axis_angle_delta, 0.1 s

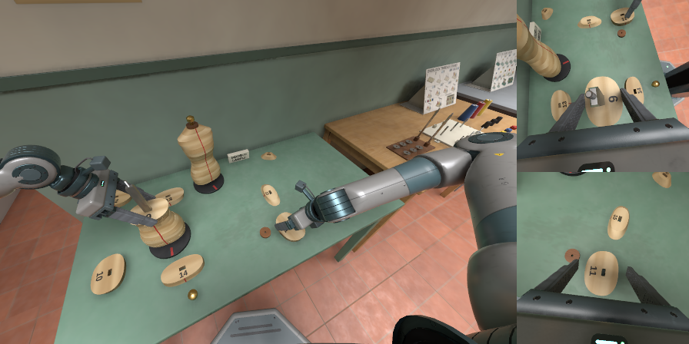R 468 -161 70, 40 22 -89, 48 -87 0, 114. L 462 295 202, 15 -43 -89, -94 -34 0, 83. Base. Camera 135 -6 668, 70 -6 -71, -9 -100 0

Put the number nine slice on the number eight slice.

right position: 0.0 0.0 0.0
left position: 0.0 0.0 -0.2; rotation: -0.72 0.41 -0.56 0.1; gripper: 10.9
base: 0.0 0.0 0.0
